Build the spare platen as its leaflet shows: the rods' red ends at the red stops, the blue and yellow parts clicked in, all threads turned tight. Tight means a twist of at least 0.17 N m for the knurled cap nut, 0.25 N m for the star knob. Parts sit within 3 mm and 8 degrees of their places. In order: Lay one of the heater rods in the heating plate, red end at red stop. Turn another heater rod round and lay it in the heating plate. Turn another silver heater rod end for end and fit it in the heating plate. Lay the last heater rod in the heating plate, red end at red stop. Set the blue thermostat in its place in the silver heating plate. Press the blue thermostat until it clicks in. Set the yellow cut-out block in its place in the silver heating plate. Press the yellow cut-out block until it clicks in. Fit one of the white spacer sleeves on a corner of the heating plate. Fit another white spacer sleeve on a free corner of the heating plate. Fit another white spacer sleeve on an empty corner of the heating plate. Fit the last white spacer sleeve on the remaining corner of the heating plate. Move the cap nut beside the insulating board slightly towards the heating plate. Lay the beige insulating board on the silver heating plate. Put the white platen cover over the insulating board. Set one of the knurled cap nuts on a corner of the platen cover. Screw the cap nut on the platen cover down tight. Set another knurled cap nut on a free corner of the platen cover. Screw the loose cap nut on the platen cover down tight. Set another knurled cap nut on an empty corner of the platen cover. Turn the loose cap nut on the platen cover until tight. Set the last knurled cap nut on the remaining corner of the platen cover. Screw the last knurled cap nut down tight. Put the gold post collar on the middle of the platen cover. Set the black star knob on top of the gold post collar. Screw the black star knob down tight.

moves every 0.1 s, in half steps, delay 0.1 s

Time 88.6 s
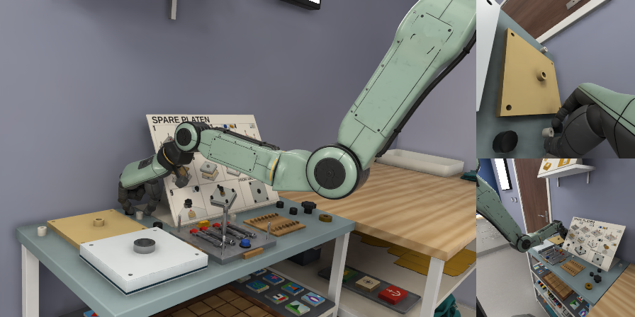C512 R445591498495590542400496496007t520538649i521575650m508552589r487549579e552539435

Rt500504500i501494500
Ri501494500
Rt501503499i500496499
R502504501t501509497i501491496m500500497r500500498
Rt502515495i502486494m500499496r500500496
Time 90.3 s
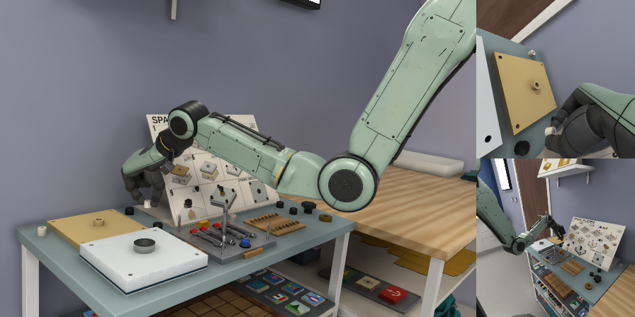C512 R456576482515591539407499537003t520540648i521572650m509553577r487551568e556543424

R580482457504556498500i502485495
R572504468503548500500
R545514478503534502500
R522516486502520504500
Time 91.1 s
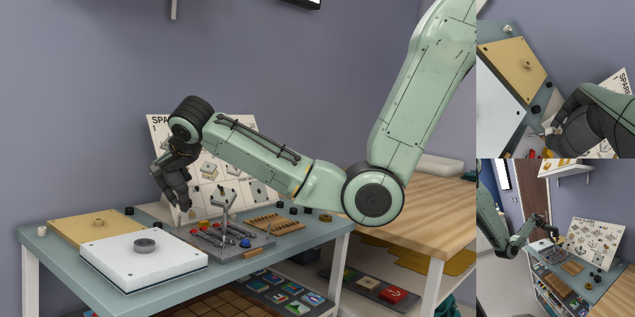C512 R474575472529590532432496573003t520541648i521572650m509554576r487551567e563545418

R501504498m499500500
R501510498r500500501
R503516500500500497500m500499501r500499501
R502518501
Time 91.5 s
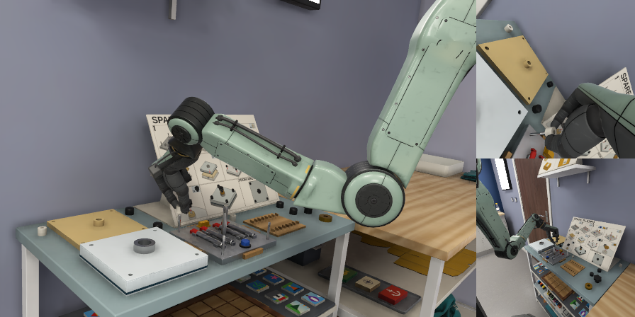C512 R474577472529590532432496573004t520540649i521572650m508554576r487552568e563545418

R500514500
hold
hold
hold
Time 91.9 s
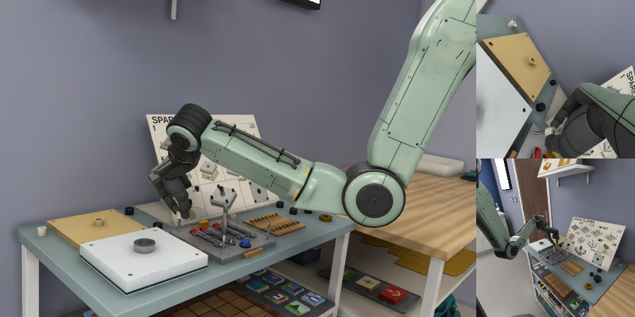C512 R474579472530590531432497573004t520540649i521572650m508554576r487551568e563545418

R500512500
R500524500
R500534500
R500536500
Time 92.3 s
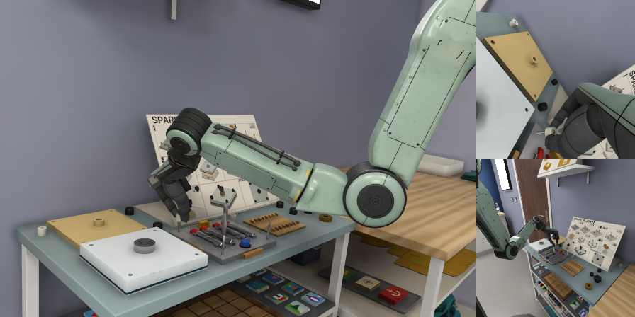C512 R474583472530590531432497573004t520540649i521572650m508554576r487551568e564545418

R500528500
R500518500t500505499i501495499
Rt500502500i500498500
R500502500t500499500i500501500
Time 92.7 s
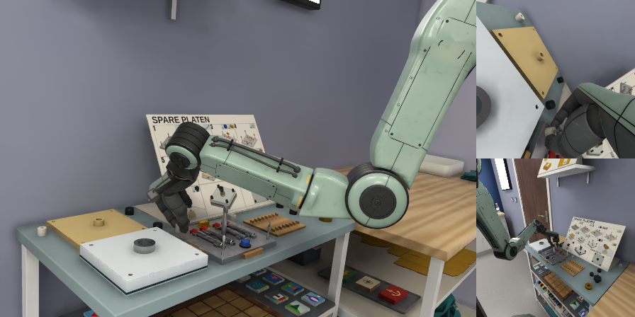C512 R474588472530590531432497573004t519540649i521572650m508554576r487551568e564545418

hold
Rt500499500
Rt501498500i500501500
Rt501496500i500503500
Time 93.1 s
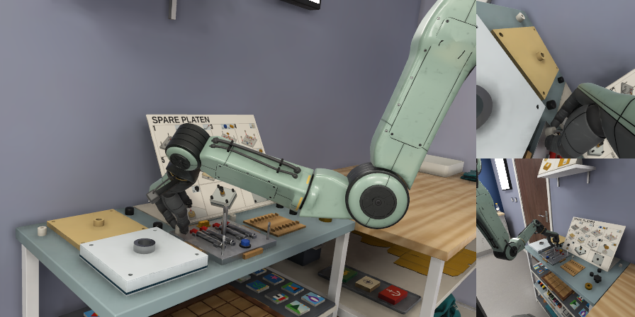C512 R474588472530590531432497573006t519539649i521574651m508554576r487551568e564545418

Rt501492500i499507499m500500502r500499503
Rt501491500i499506499m500497505r500499506
Rt501492500i499503500m500499508r500497508
Rm500500505r500499506
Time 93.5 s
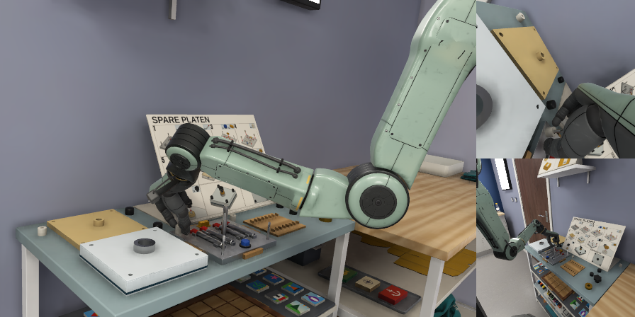C512 R474588472530590531432497573015t519531648i520580650m509551581r487549574e564545418

Rm500500503r500499505
Rm499500503r500500503
Rt501499501
Rm500500503r500500501
R500498500t501500501m500500503
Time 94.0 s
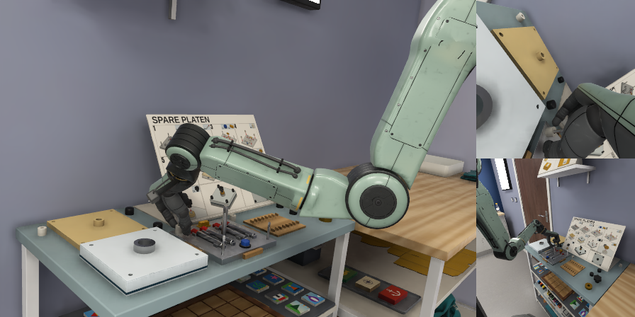C512 R474588472530590531432497573017t519530648i520580650m508552586r487548579e564545418

R500484500
R500466500i500501500m500501502
R502446501500502503500t500502500m500501502
R506438505
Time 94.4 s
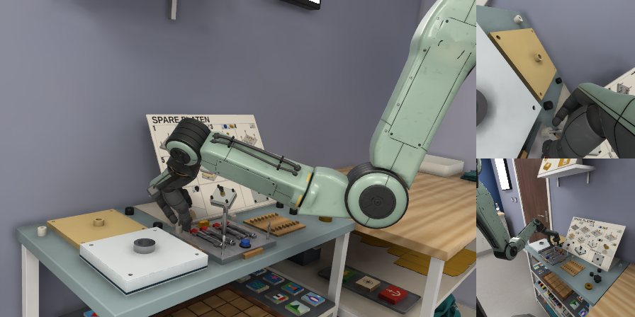C512 R474583472530590531432497573017t520530649i520580650m508552588r487549579e564545418

R519452518498504503500
R535474537495506504500
R557488561493510507500
R576488579491514509500
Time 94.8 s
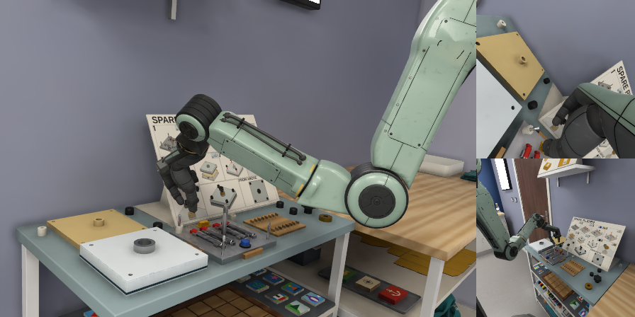C512 R480574478528592528435496576016t520531649i520581650m508552590r487549579e568546420

R585488588490516510500
R585488588491516513500
R582490588491514513500
R581492590492512511500
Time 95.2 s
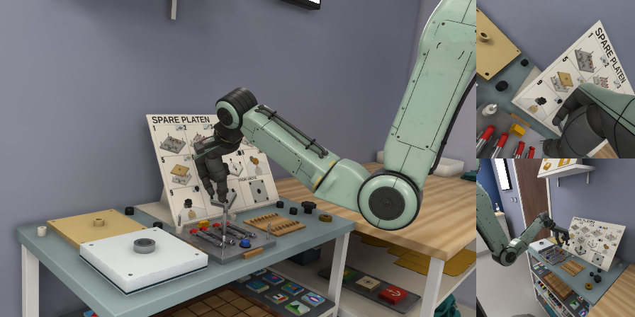C512 R498572496521596517444497583016t520531649i520581650m508552590r487549579e575547422

R577492592493512513500
R574492593495512514500
R571492593495510514500
R569494592494508515500
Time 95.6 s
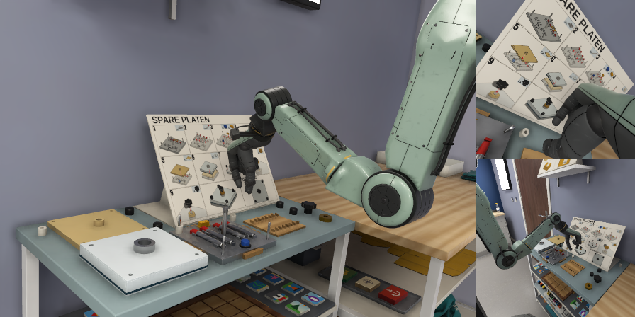C512 R515570516512599510452497588016t520531649i520581650m508552590r487549579e577547427

R570496595494508515500
R569496599494508518500
R567496602496506519500
R566498604496506519500
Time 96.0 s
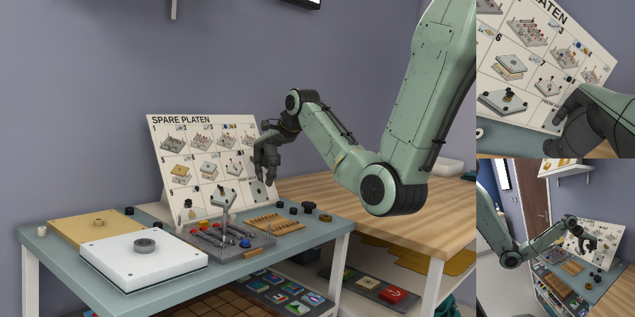C512 R530569537499600504457496590016t520531649i520581650m508552590r487549579e578545438

R563500604496506519500
R557502605496504519500
R541510601496502516500
R523518595496498512500
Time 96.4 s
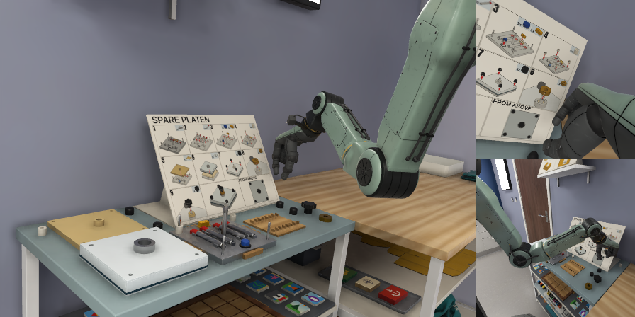C512 R543570561484599500461494592016t520531649i520581650m508552590r487549579e581539456

R505522585497496510500
R483528569498494506500
R466534557499492502500
R452536549500490500500
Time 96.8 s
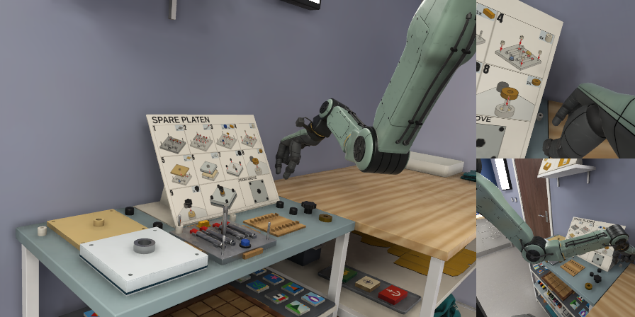C512 R542575578477597495458495590016t520531649i520581650m508552590r487549579e581529472

R442538540501488498500
R435538529501488496500
R447530516501490496500
R464520506502494497500
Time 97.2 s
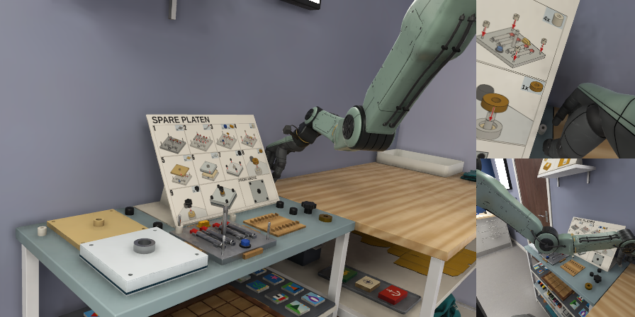C512 R531583586479597492450496587016t520531649i520581650m508552590r487549579e576520483

R480510500
hold
hold
hold
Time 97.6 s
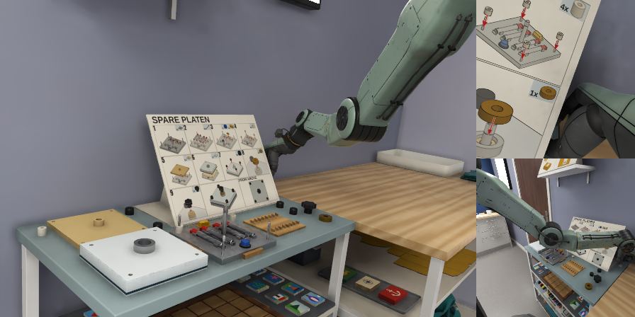C512 R528585587480598493449496586016t520531649i520581650m508552590r487549579e575519484

R498502499
hold
R498500499
R498500499
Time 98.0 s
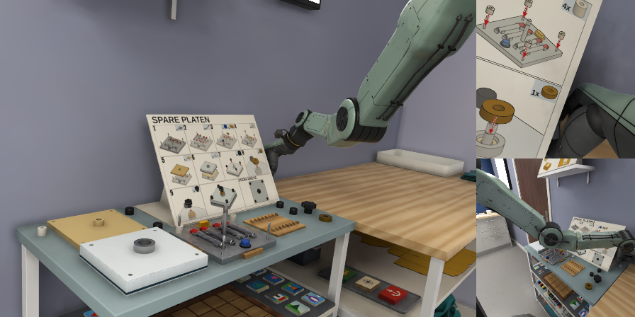C512 R528585587480598493449496586016t520531649i520581650m508552590r487549579e574519484

hold
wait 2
R498514503
R498528506t499503500i500497500
R499532504t500506500i501494500
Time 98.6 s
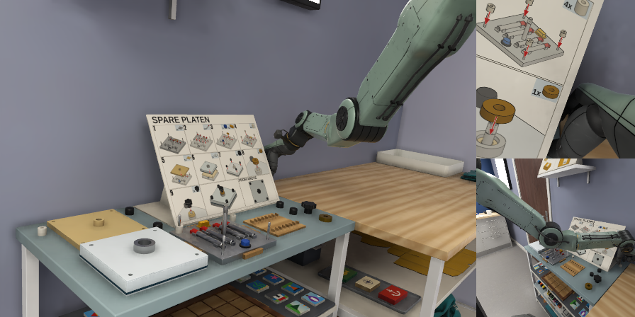C512 R528587587480598493449496586016t520531649i520581650m508552590r487549579e574517485

R502528501i501494500
R501516498t500506500i501493500
Rt499505500i500494500
Rt499505500i500494500
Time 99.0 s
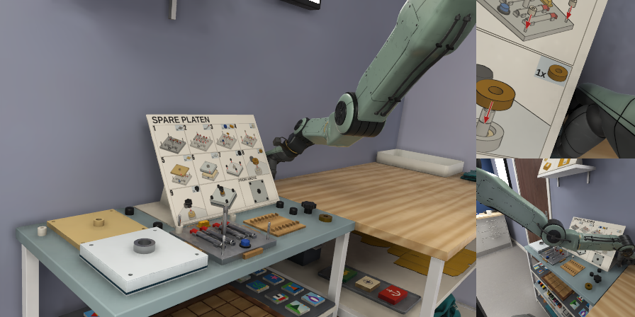C512 R528591588480598493449496586006t520538649i521574651m508552590r487549579e574516487

Rt499506500i500493500
Rt500506498i501495498m500500499
Rt501512496i502490496m500500497r500500497
Rt501517494i503485494m500499496r500500496
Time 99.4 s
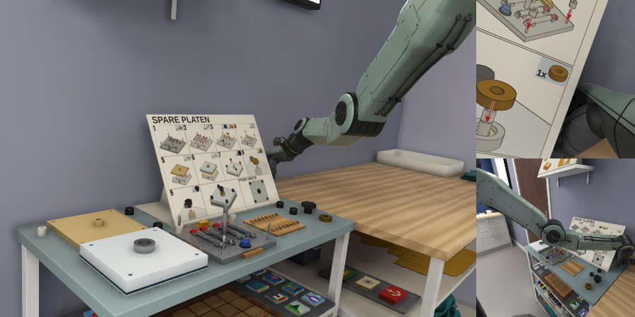C512 R528591588480598493449496586004t520539650i521570651m508552589r487549579e574516487

Rt501517494m500500496
R498502499t501517495i502485495m500500496r500500497
R500494500m500500496r500500497
R504482498t502514496i502486495m500500496r500500497
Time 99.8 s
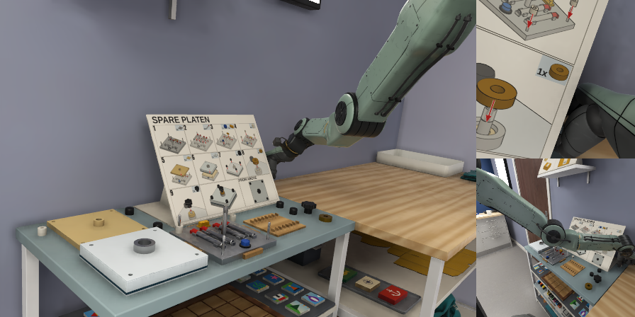C512 R528591587480598493449496586002t519540649i522570650m508552584r487549575e574516486

R525476489502498501500t501509497i501491497m500500496r500501497
R546476477502496501500t501507498i501492498m500500496r500501497
R560474464500494503500t501509497i501491497m500500496r500501497
R566468454501492506500t502511497i502489497r500501497
